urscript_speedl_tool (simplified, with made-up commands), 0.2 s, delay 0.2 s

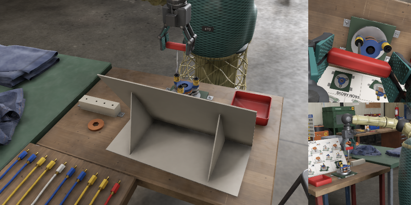R 50 446 866, -1 100 0, 88 0 -47, 83. Camera 658, -4 62 78, 100 7 0

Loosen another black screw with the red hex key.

speedl(in_tool([-0.001, 0.004, -0.014, 0.01, -0.04, 0.09]), a=5)
rq_move(89)
